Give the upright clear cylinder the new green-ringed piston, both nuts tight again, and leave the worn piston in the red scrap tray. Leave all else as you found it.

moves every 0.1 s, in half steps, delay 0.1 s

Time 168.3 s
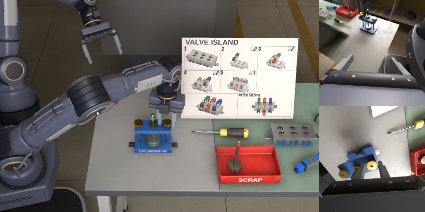C543 R507784533500600500596500474037e455703478 L451767603535565433409506458110e372683617

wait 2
R498498500500452500500e510512490
R498498500500402500500
R500500498500378500500
R498500498500376500500e516522482
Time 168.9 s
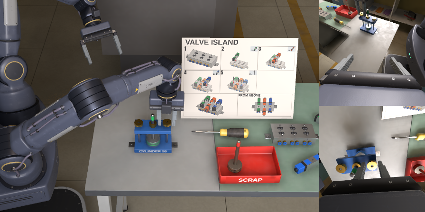C543 R507783533500600500599500517037e457705476 L451767603535565433409506458110e372683617

R498500498500376500500
R498498498500374500500
R498498500500376500500e516524484
R498500500500376500500
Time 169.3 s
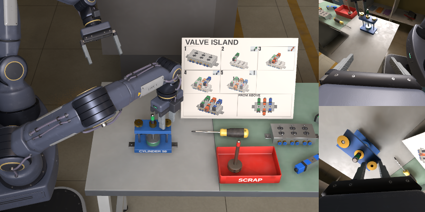C543 R507783533500600500559500581037e459708473 L451767603535565433409506458110e372683617

R498500498500378500500
R498498498500378500500e514524488
R498498498500376500500
R500500498500374500500
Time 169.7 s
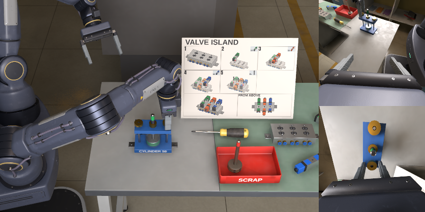C543 R507783533500600500475500597037e462713470 L451767603535565433409506458110e372683617

R498500500500376500500e514526492
R498498500498378500500
R498498498500378498500
R498498500500374500500e512524492
